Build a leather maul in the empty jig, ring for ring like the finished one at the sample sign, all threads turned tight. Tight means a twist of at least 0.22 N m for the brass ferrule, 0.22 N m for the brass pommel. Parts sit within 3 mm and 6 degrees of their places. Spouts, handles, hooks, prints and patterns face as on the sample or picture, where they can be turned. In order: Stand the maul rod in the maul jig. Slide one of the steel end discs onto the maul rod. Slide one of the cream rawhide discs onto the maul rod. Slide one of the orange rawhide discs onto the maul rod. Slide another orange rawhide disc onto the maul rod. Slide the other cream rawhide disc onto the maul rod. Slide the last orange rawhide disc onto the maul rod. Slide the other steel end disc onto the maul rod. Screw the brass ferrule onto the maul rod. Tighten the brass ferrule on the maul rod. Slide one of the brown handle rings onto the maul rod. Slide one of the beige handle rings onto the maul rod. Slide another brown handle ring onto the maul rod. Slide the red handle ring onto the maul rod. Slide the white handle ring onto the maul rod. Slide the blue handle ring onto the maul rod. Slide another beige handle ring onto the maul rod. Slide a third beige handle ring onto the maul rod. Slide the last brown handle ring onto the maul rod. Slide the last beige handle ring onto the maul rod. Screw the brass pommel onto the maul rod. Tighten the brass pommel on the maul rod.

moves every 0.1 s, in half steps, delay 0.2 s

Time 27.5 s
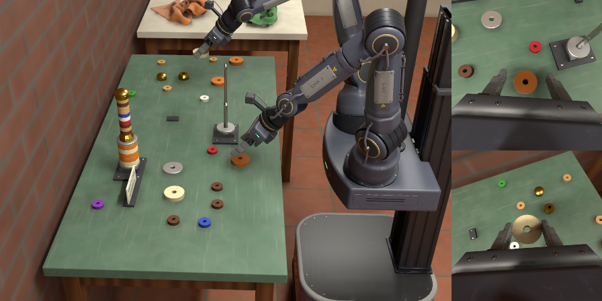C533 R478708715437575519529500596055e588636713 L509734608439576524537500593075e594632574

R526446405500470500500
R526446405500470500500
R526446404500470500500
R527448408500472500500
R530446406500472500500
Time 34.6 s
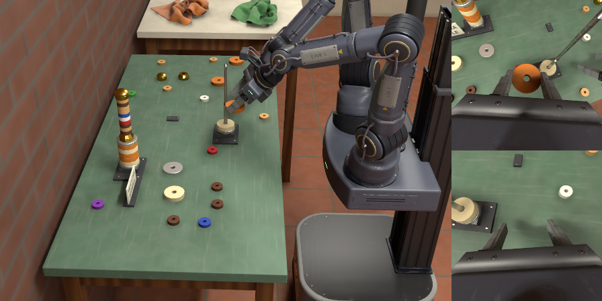C533 R508736683435576492489501599075e595631691 L506705622441576528543500590051e603633567

R503496612500534500500 L489404551500506502500
R502496614500534500500 L485414560500506500500
R503498612500534500500 L483446568500506500500
R505498613502534500500 L482480572
R505496613502534500500 L487508552501504502500
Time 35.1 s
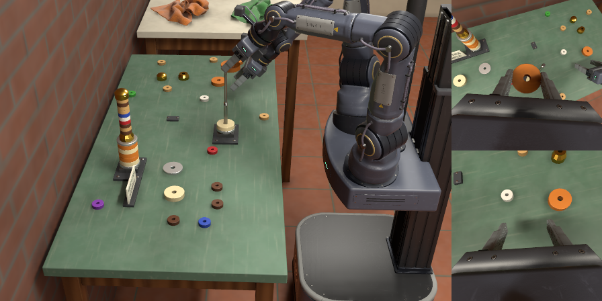C533 R508735713436576513521501598075e595631694 L502679634443576531548500588051e600632571

R505496613502534500500 L493520527
R506496609500534500500 L500516506
R507496611500536500500
R505496611500534500500
R505496611502534500500e469516533
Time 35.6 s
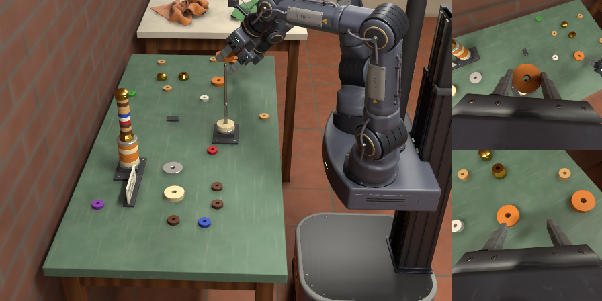C533 R509735743443576532550500587075e589633700 L499680646443575533551500586051e595631579

R506496609502534500500e469518533
R507496605502532500500e467518531
R507496580500526500500
R504496557500518502500
R503496528
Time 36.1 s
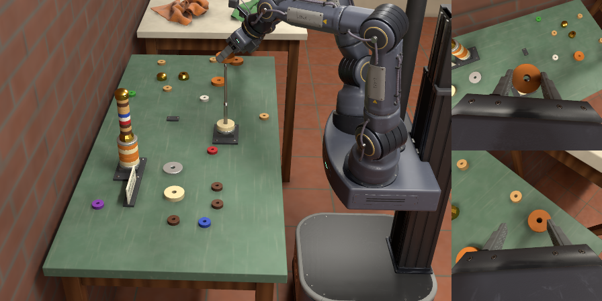C533 R510735771456576548573500568075e582637708 L499680646443575533551500586051e595631579

R502498509502502500500
hold
hold
hold
hold
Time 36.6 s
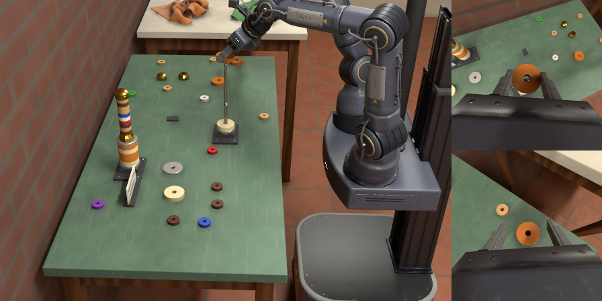C533 R510735779460575552579500562075e579639711 L499680646443575533551500586051e595631579

R502496499
R503496497
hold
R500498498
hold
hold
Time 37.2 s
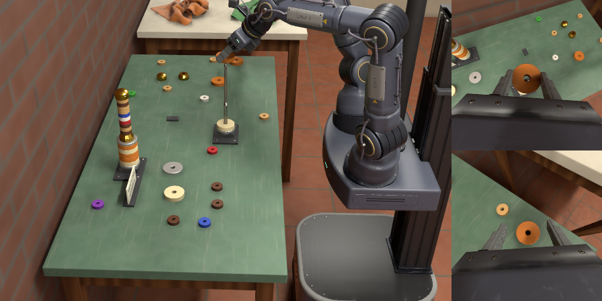C533 R510734779460575552579500562075e579639711 L499680646443575533551500586051e595631579

L503514497
L501530496499500498500
L501542496
L502548499
L503570497
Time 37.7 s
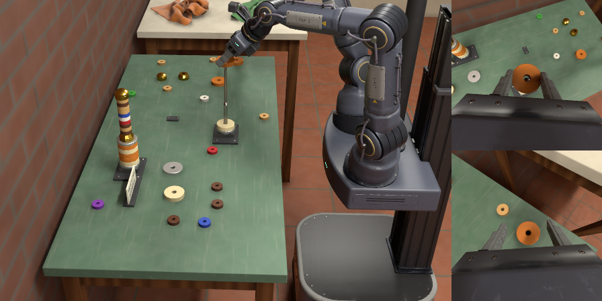C533 R510734779460575552579500562075e579639711 L499684645444576533551500586051e595631579

L503590497
L502602499
L502598499
L502576499
R502500499 L502552499
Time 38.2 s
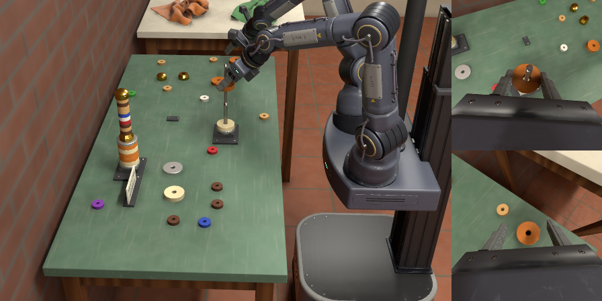C533 R510734779460575552579500562075e579639711 L499706645444576533551500586051e592632582

R502514499 L503548497
R502530499500502500500 L503560497
R502538500 L500574498
R500536500 L500580498
R502532499 L502564499
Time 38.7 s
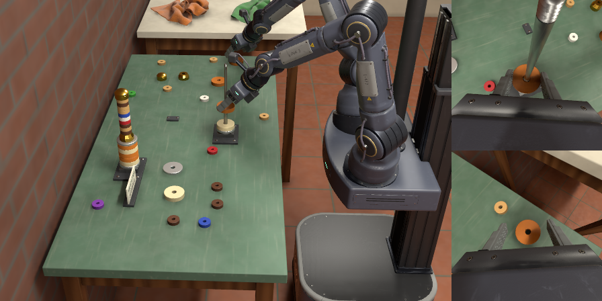C533 R510739779460575552579500561075e576640710 L499723645444576533551500586051e586632589

R502524499 L502540499
R502514499 L502518499
hold
hold
R500498498500500500460 L502510499499500498518
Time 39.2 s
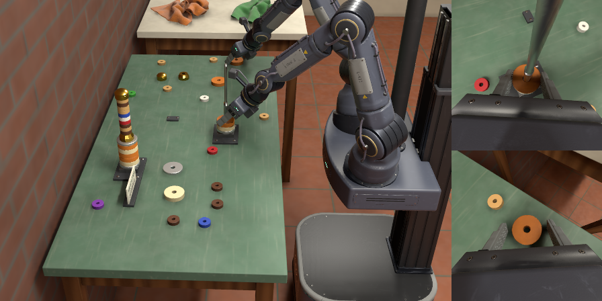C533 R510746779460575552579500561075e568644708 L499734645443575533551500586051e580634596

R500498498500500500460
R500496498500500500460
hold
R502496499500500500460
R502498499500500500460
R502498499500500500490
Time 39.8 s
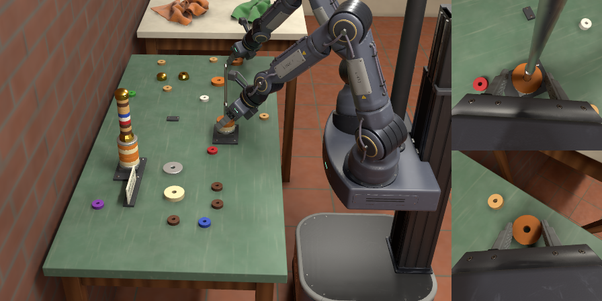C533 R510746779460575552579500561051e568644708 L499735645444576533551500586069e579635597

R502498499500500500490
R502498499500500500490
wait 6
L501498496
hold
hold
hold
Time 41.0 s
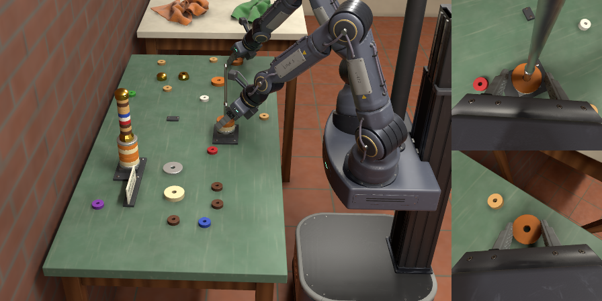C533 R510746779460576552579500561051e569644708 L499735645444576533551500586069e579635596

R501478494 L522498487
R500456484500496500500 L540494473502498500506
R497442454500486502500 L543490445501492502500
R492442426500476502500 L526492420500486502500
R490444409500472500500 L489496406500480500500
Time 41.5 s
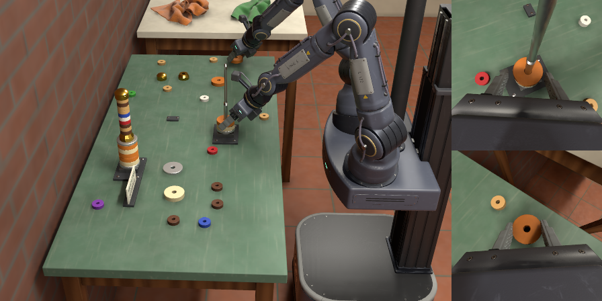C533 R510741778460576552579500562051e573641708 L503734642444576533550500586069e583633594

R490446402500472500500 L455500402500476500500
R490448401500472500500 L437502399500474500500
R492448403500470500500 L436500403500472500500
R492446403500470500500 L436498403500472500500
R492446403500470500500 L436500403498472500500
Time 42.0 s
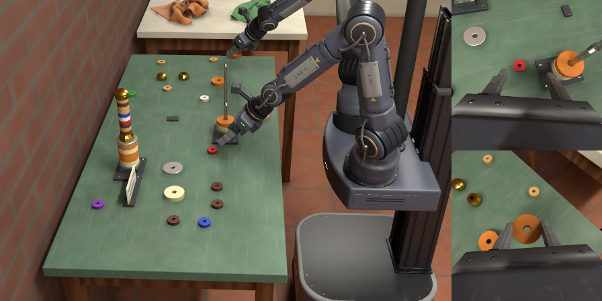C533 R507727755448575540562500579051e593633706 L498734619438576522534500594075e585633587

R492446401500472500500 L436500401498472500500
R492446401500470500500 L436500403500472502500
R492446399500470500500 L436500401500472502500
R492448401500470500500 L438500404500474502500
R492448401500472500500 L440498404500474500500
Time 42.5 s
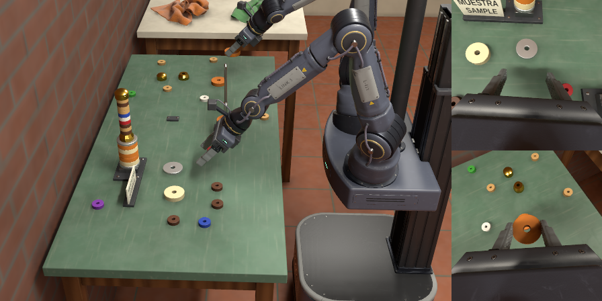C533 R505713729440575525539500592051e610633716 L481734593435576506509500600075e576636583

R492446399500470500500 L439498406500474500500
R494446402498470500500 L453500426500478502500
R493448403498470501500 L470500449500484502500
R496448402500472502500 L486498474
R496448402500472500500
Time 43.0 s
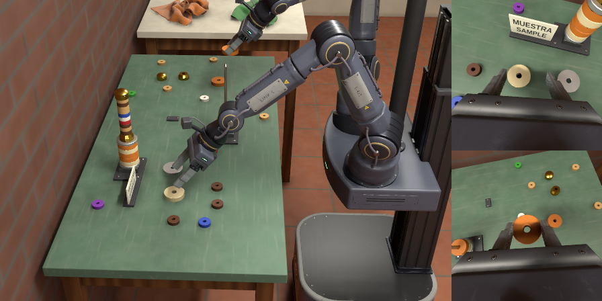C533 R503700703435576508513500599050e613634720 L465735570435576491486500599075e565642580

R496446402500470500500
R494446402500470500500
R494448402500470500500
R496452402500470500500
R496456400498470501500
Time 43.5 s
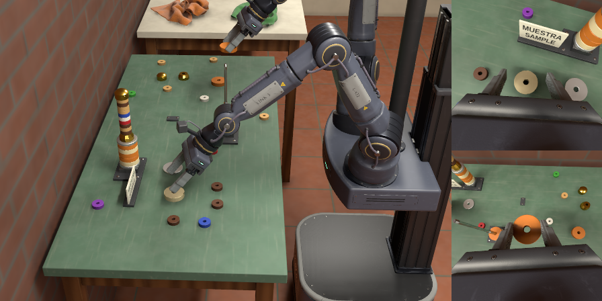C533 R501686677435576491486500599050e610632714 L463735566435575489483500599075e564643580

R496464402498470501500
R496480408500474500500
R498496419500478500500
R500514444500486500500
R500522475
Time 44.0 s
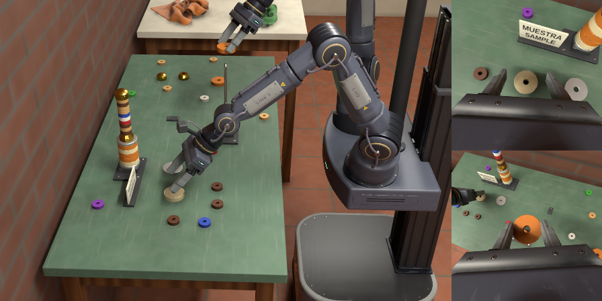C533 R499676651440576474461500592050e604631703 L463735566435575489483500599075e564643580

R502516492
hold
hold
hold
hold
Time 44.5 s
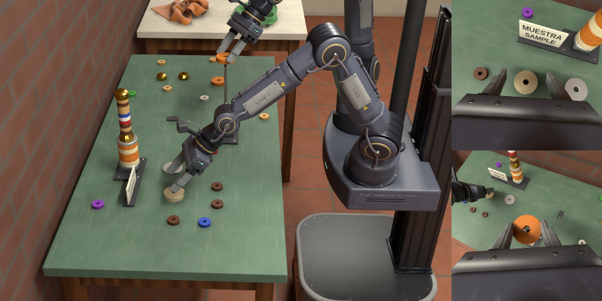C533 R499680643442576471455500589050e601630699 L463735566435575489483500599075e564643580

R501498502
L500496502
R503498503
R503498503
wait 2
R502506500500498502500
R500514500
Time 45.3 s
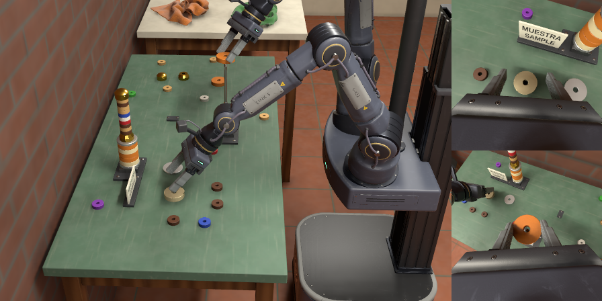C533 R499680644442576471455500589050e602630700 L463734566435575489483500599075e564643580

R502516500
R502512500
R502510500
R502510500
hold
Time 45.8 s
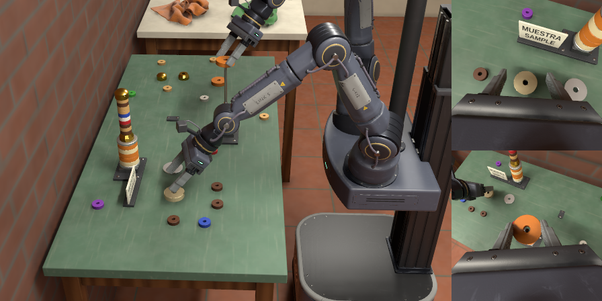C533 R499683644441575470454500589050e601631700 L463734566435575489483500599075e564643580

hold
hold
R502518500
R502540500e499500487
R502568500
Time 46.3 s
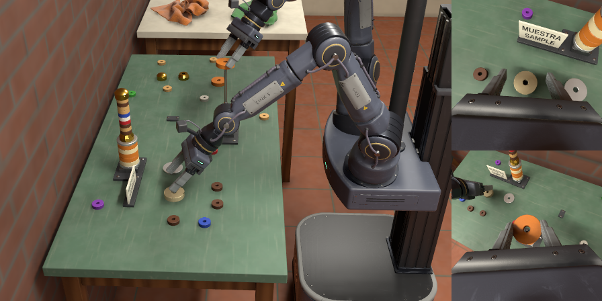C533 R499684644441575470454500589050e601631700 L463734566435575489483500599075e564643580

R504586501
R503598503
R501590502
R502570500
R504552501 L502502500
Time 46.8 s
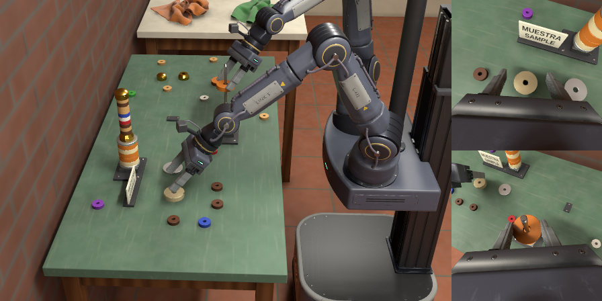C533 R499705644441575470454500589050e598631696 L463734566435575489483500599075e564643580

R504544501 L504514501
R502548500 L504530501
R502560500 L502538500
R502570500 L501538502
R502558500 L501532502
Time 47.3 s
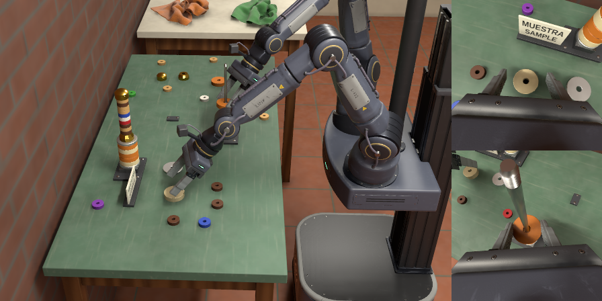C533 R499720644441575470454500589050e592632691 L463739567435576489483500599075e562644580

R502534500 L502526500
R504514501 L502514500
hold
hold
R502504500500500500518 L502498500500500500460
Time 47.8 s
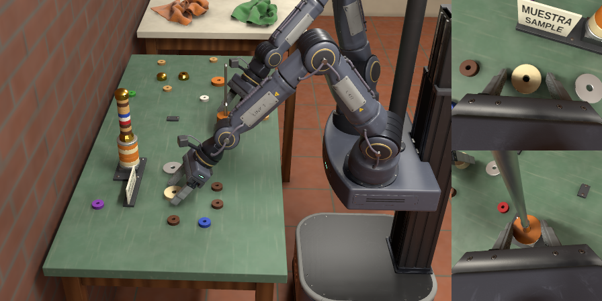C533 R499730644441575470454500589050e586634688 L463746567435575489483500599075e558647581

L502498500500500500460
L502498500500500500460
hold
L502498500500500500460
R502498500 L502498500500500500460
L502498500500500500490
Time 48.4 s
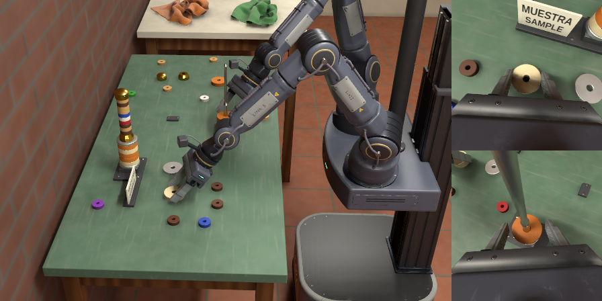C533 R499731644441575470454500589068e586634687 L463746567435576489483500599051e558647581

L502498500500500500490
L502498500500500500490
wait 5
R520496511 L503474505
R538492528500502500506 L507450514500502502500
R540492562500508500500 L519430538500510502500
R527496589500514500500 L529424563500516500500
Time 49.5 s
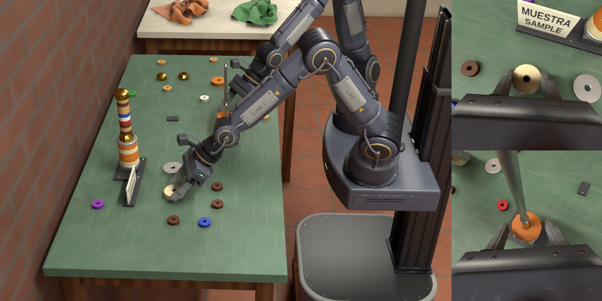C533 R501731645441575470454500589068e587634688 L463743567435576489483500599051e558646581

R506500607500520500500 L532420576500520500500
R490504613500522500500 L536422579500522500500
R482506613500522500500 L536424577500522500500
R480506611500522500500 L538424580500520500500
R480504612500524500500 L537420582500520500500
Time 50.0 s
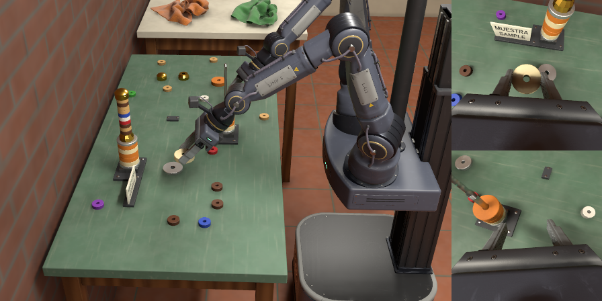C533 R504731670437575479468500595074e594632699 L471723584434575499499500600051e574637581

R481504615500524500500 L538422580500522500500
R482506613500524500500 L536424577500522500500
R481506615500524500500 L538422580500522500500
R481506615502524500500 L540422580500520498500
R482506613502522500500 L540422580500520498500
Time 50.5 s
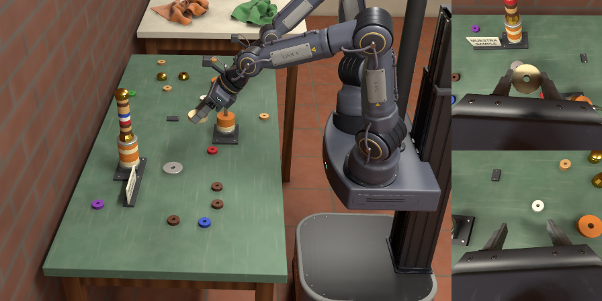C533 R498732700435575492489501599074e593634709 L480703605435575512518500598051e588633577

R483506609500522500500 L538424578500522500500
R483504607500522500500 L538426580502522500500
R487502583500518500500 L539430582502522500500
R491502562500514500500 L542436587500524500500
R497500530 L542462585500520500500
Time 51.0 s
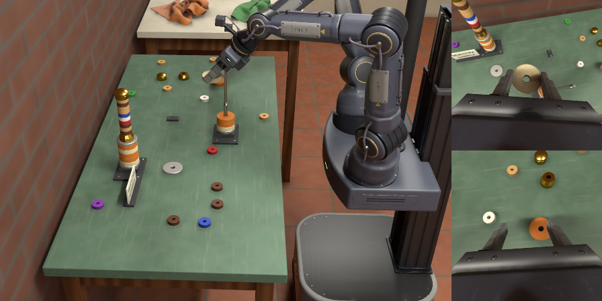C533 R493734729434575506509500600074e590637717 L490683626439576524537500593051e595632575

L540488578500516500500
L528510552500510500500
R502498499 L514522524502506500500
L506518508
hold
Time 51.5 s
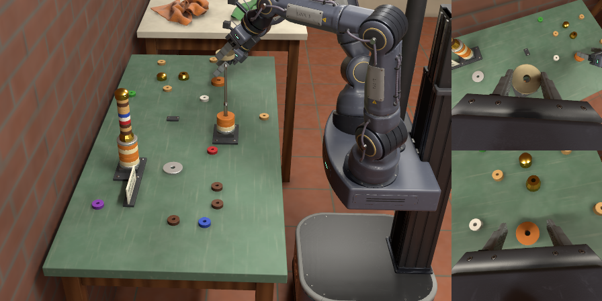C533 R492734734435575508513501599074e588638719 L499678645443576532550500587051e595632578

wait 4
R501498496 L501500496
hold
hold
hold
L502512499
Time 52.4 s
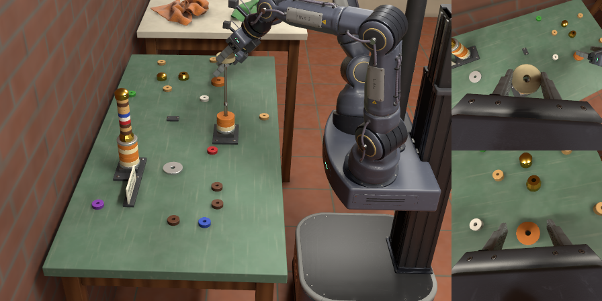C533 R492734734435575508513500599074e588638719 L499680645443575533551500586051e595632578

L502526499498500500500
L502536499
L502542500
L502560500
L502580499
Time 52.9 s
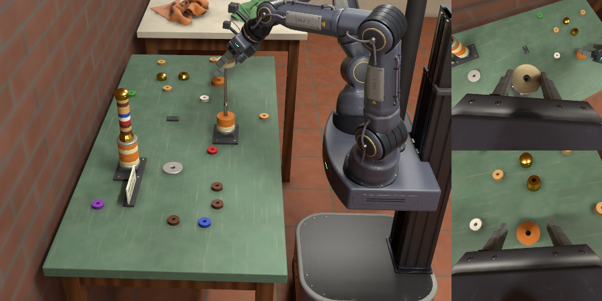C533 R492734734435575508513500599074e588638719 L499685645444576533551500586051e594632578

L503594497
L502594499
L502578499
R502502500 L502560499
R502514499 L502546499
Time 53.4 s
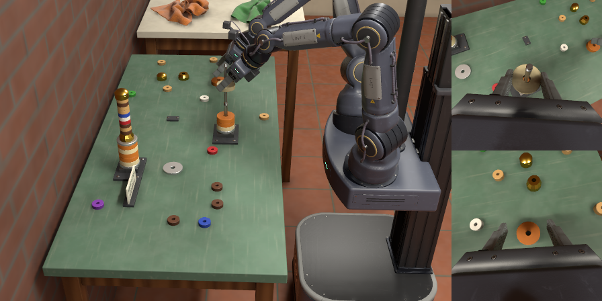C533 R492734734435575508513500599074e588638719 L499706645444576533551500586051e590632582

R502530499 L502542499
R502538500 L502548499
R500538498 L502558499
R500532498 L505558497
R502524499 L500532498
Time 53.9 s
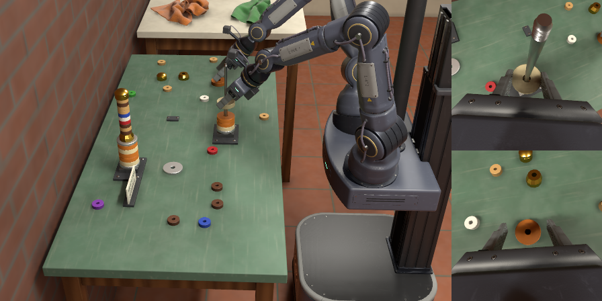C533 R492740734435575508513500599074e585640721 L499719645443575533550500586051e586633587

R504514499 L504514499
hold
hold
R500498498502500500460 L502500499500500500518
R500498498502500500460
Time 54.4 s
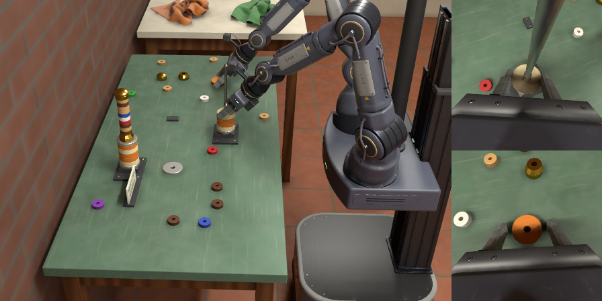C533 R493746734435575508513500599074e581642723 L499728645443576533550500586051e583633592

R500498498500500500460
R502496500
R502496500500500500460
R502498500500500500460
R500498498500500500490
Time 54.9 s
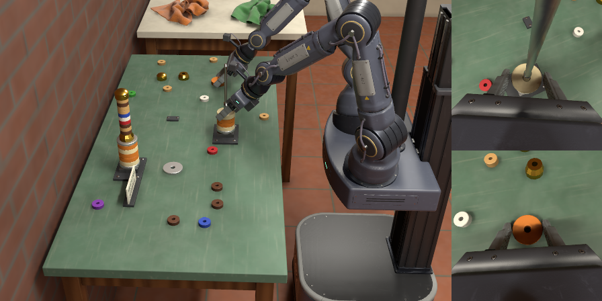C533 R492746734435575509513500599054e581642722 L499728645443576533550500586069e583633592

R500498498500500500490
R502498499500500500490
hold
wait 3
R501478496 L519498488
R501456488 L537496474500500500508
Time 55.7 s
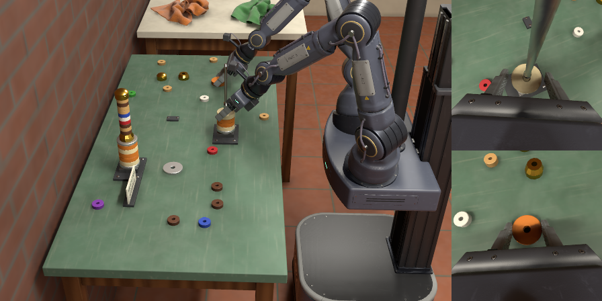C533 R492746734435576509513500599053e581642722 L499728645443576533550500586069e583633592

R503436462502494500500 L546494450500496500500
R506430435502486500500 L537498427500492500500
R506426421500484500500 L501506414500486500500
R505426417500484500500 L463512410500480500500
R505430417500484500500 L434514417500476500500
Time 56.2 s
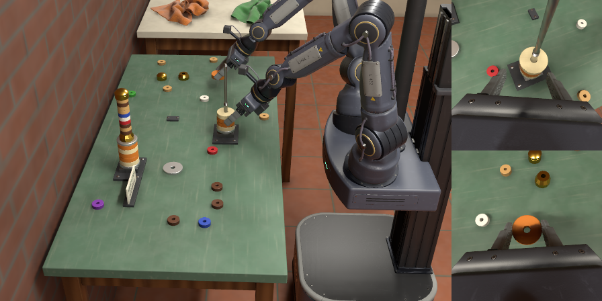C533 R493734727435575506509499600053e588637716 L507727636442576531548500588077e591632586

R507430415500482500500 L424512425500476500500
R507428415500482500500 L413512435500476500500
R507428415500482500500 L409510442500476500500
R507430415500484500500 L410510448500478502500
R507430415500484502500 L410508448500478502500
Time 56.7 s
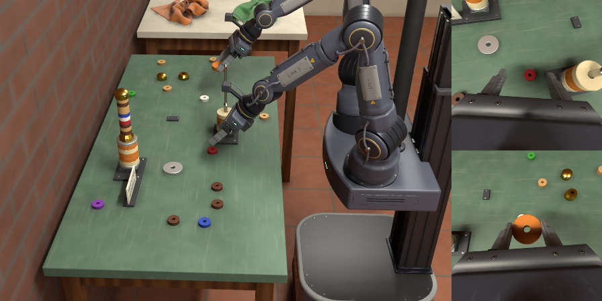C533 R494716705435576496493499600053e601633711 L491731615438576519530500595077e582634584

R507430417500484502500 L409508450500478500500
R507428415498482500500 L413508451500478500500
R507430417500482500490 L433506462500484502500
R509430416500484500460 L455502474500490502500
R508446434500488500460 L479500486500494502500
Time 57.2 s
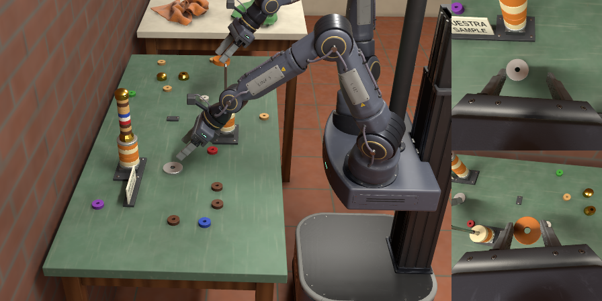C533 R496697683436575486479500598043e606632712 L466734601435576506510500600077e566641587

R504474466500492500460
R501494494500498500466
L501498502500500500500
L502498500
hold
